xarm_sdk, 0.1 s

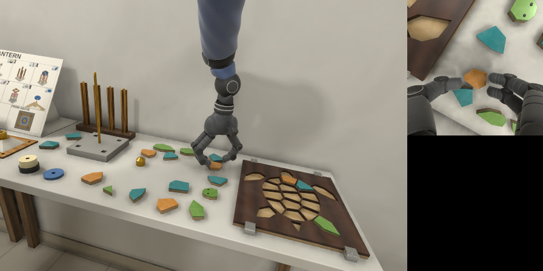R 587 -859 22, 0 0 -100, -28 96 0, 48, tips 0 -36 159, 15 34 160, -15 35 160. Base. Camera -91 -711 409, 91 -13 -39, -9 -99 11
arm.set_servo_cartesian([586.8, -858.9, 22.2, 179.9, -0.2, -164.0])
arm.set_gripper_position(270)
arm.move_thumb(0.0, -36.3, 158.5)
arm.move_index(15.2, 34.5, 160.2)
arm.move_middle(-15.2, 34.7, 160.4)
base.move(0.0, 0.0, 0.0)

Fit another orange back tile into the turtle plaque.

arm.set_servo_cartesian([586.9, -859.2, 14.1, 180.0, -0.1, -164.0])
arm.set_gripper_position(268)
arm.move_thumb(0.0, -36.2, 158.5)
arm.move_index(15.2, 34.2, 160.1)
arm.move_middle(-15.2, 34.4, 160.2)
base.move(0.0, 0.1, 0.0)
